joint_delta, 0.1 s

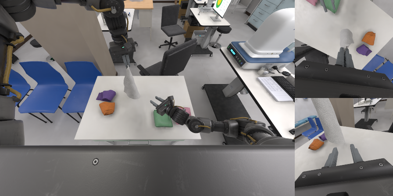R joints 31 38 -86 119 26 -33 35, 466 -49 966, 70 63 -33, 67 -74 0, 39. L joints 117 11 -117 83 -69 33 -1, 568 108 1181, -6 -7 -100, -29 96 -5, 3. Torso joints 860. Base. Camera 119 0 1541, 53 0 -85, 0 -100 0

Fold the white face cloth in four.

R485494505505526487477500 L489502523496484487598498 B500500500
